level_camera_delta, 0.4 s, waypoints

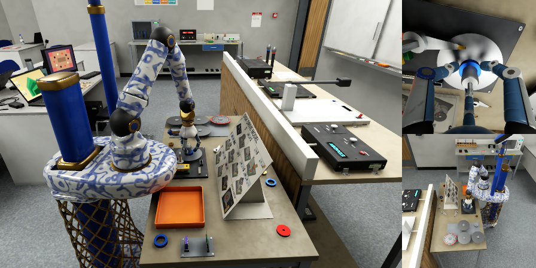R -64 663 1062, 1 100 1, 30 -1 95, 46, tips 0 -29 146, 28 16 146, -26 15 146. Base. Camera 1512, 0 47 88, 100 0 0

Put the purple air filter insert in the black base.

R500485500500500500510t500494500i503501500m496502500
